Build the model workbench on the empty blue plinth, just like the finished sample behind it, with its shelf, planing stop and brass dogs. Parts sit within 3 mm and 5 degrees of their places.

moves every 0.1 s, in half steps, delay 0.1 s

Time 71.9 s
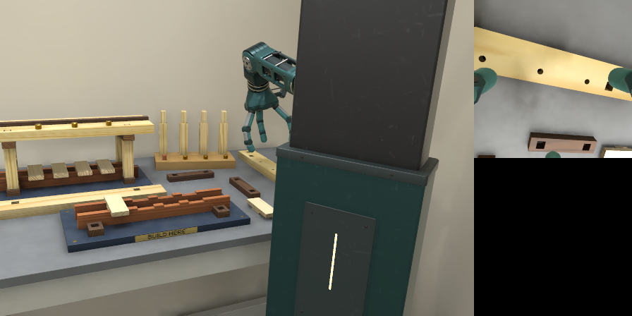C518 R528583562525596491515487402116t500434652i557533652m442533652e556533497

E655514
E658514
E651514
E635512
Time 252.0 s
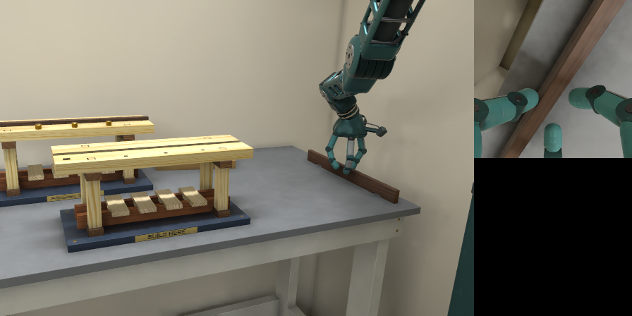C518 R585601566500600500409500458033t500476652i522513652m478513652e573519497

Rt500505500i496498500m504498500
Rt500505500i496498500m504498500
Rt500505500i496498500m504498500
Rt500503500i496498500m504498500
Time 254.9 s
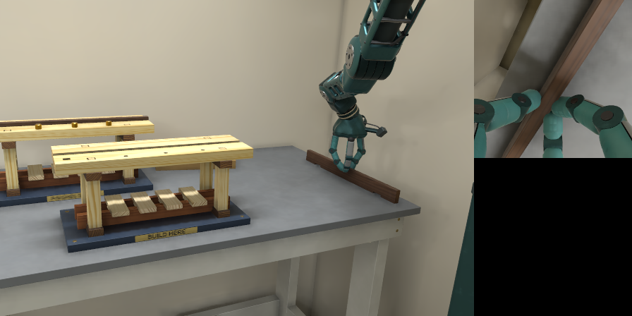C518 R585601566500600500409500458008t500478653i506504652m493504651e573519497

R497472499i492492494m507495496
R482454495500496500500i492492494m507495496
R455442490500488500500i492492494m507495495
R424438485500478500500i492492494m507495495
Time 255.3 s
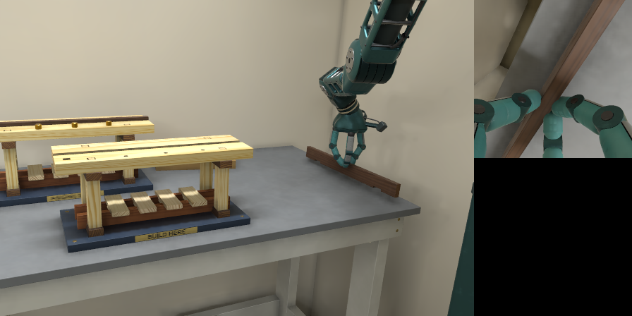C518 R583595565500600500410500456008t500478653i506504652m493504651e571523492

R403436479498472501500i492492494m507495495
R391438477498470501500i492491494m506495496
R387438476500470500500i493491494m506495496
R387440476500470500500i493491494m506495496
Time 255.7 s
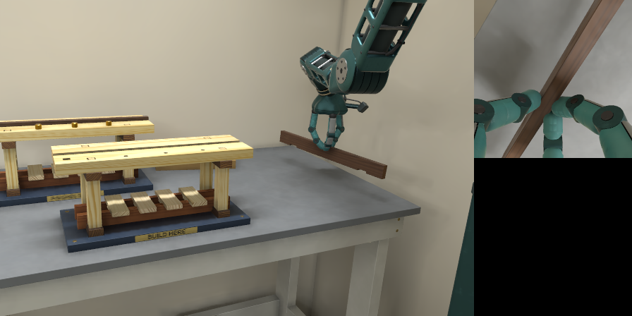C518 R562582561500600500420500440008t500478653i506504652m493504651e563526486

R389440475498468501500i493491494m506495496
R389440475498468501500i493491494m506495496
R388442471501468502500i493491494m506495496
R388444465501468502500i493491494m506495496
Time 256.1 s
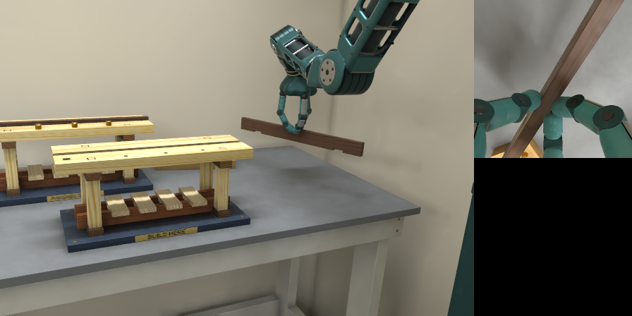C518 R539569556500600500436500423008t500478653i506504652m493504651e554526484

R390446458500466500500t500514494i493491495m506495497
R393452451500466500500i493491495m505495497
R395456442500464500500i493491495m505495497
R398460432500464500500i493491494m505495496
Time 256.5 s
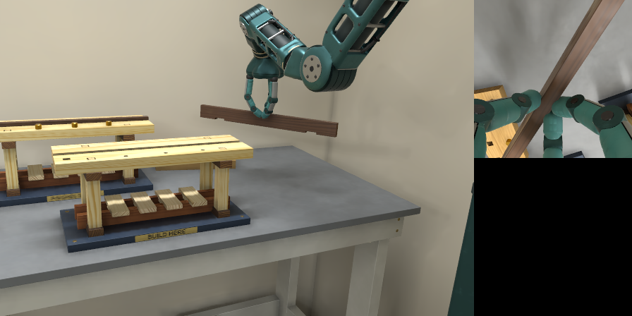C518 R516559547500600501456501410008t500478653i506504652m493504651e545524480

R400464425501464502500i493491494m505495496
R408472417501464502500i493491494m505495496
R411478409500462500500i494491495m505495497
R417486401500462500500i494491495m505495497
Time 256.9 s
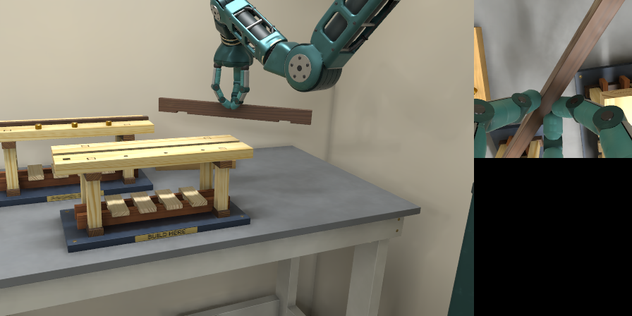C518 R496552531500600502482502402008t500478653i506504652m493504651e537524472

R424490396500464500500i494491495m505495497
R429494393502464499500i494491495m505495497
R432498390502464499500i494491495m505495497
R434500389502466499500i494491495m505495497
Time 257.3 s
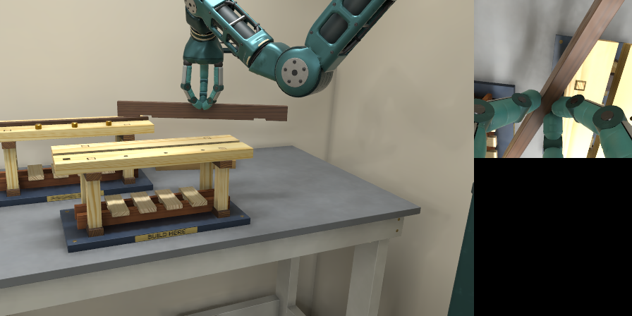C518 R480550509500600503508503400008t500478653i506504652m493504651e532525461

R436500388500466500500i494491495m505495497
R439498398500468500500i494491495m505495497
R446498410500470500500i494491495m505495497
R459506433500478500500i494491495m505494497
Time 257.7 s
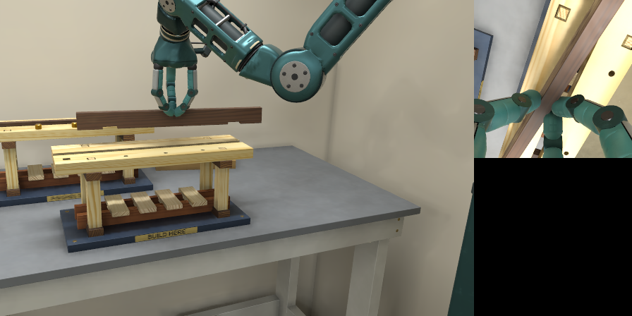C518 R467550487500600505532504405008t500478653i506504652m493504651e528525452

R476520459500486500500i494491495m505494497
R489528480i494491495m505494497
R498528494i494491495m504494497
R500520500i494491495m504494497
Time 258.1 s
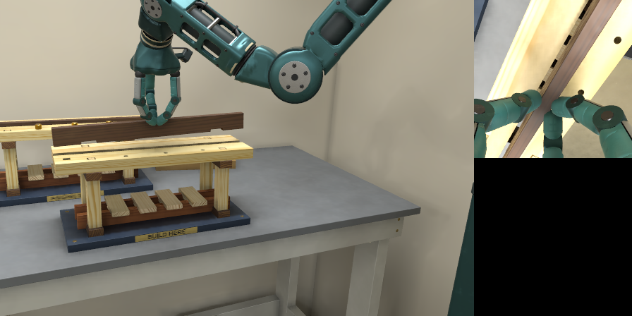C518 R462554479500600505540504409008t500478653i506504652m493504651e528525449

Ri494491495m504494496
R500500500i494491495m504494496
Ri494491495m504494497
Ri494491495m504494497
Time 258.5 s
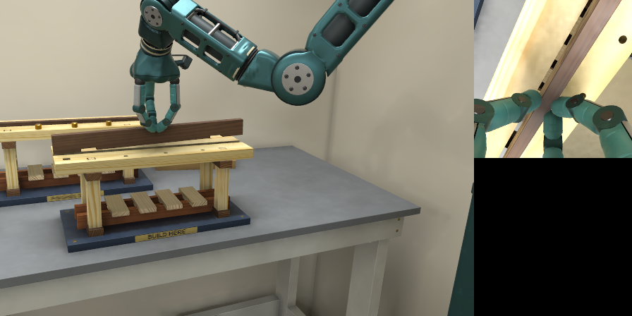C518 R462556479500600505540504408008t500478653i506504652m493504651e529526449

R501500502i494491495m504494497
R501506502503500501500i494491495m504494497
R501508502503502503500i494491495m504494497
R500508500i494491495m504494497
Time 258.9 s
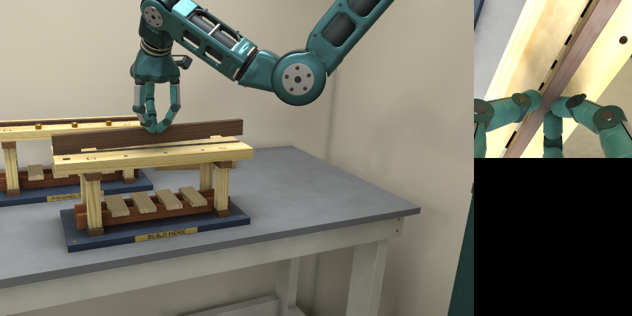C518 R462557479499600506540505408008t500478653i506504652m493504651e530526449

Ri494491495m504494497
R501502497i494491495m504494496
Ri494491495m504494496
R501502502i494491495m504494497
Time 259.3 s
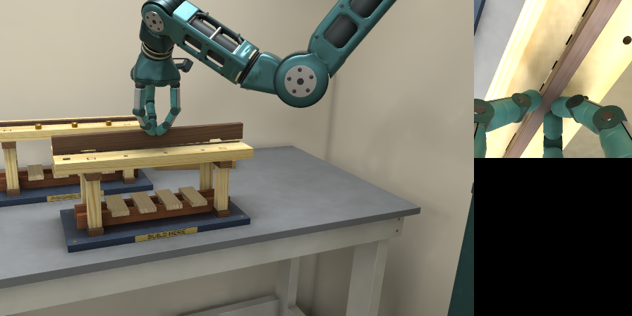C518 R462558479498600506539506408008t500478653i506504652m493504651e530527449

Ri494491495m504494497
R500500500i494491495m504494497
R499500498i494491495m504493497
R500500500i494491495m504493497
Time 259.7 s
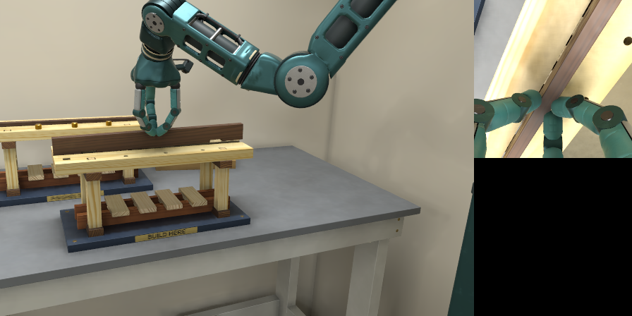C518 R462559479498600506539506408008t500478653i506504652m493504651e530527449

R501504502i494491495m504493497
R501506502i494491495m504493496
R502510499i494491495m504493496
R502510499i494491495m504493496
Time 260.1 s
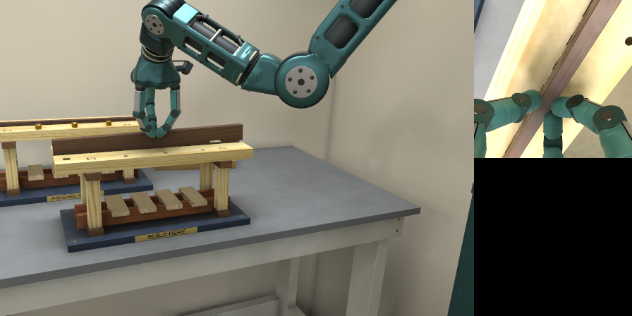C518 R462560479498600506539506408008t500478653i506504652m493504651e531527449

R502510499i494492495m504493497
R500510500499500503500i494492495m504493497
R500510500i494492495m504493497
R501510502499500503500i494492495m504493496
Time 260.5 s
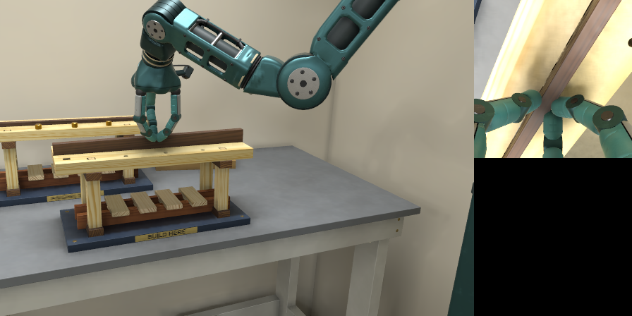C518 R462562479498600505539506408008t500478653i506504652m493504651e532528449

R503510501i494492495m504493496
R502510499i494492495m504493496
R499506498i494492495m503493497
R497502499i494492495m503493497
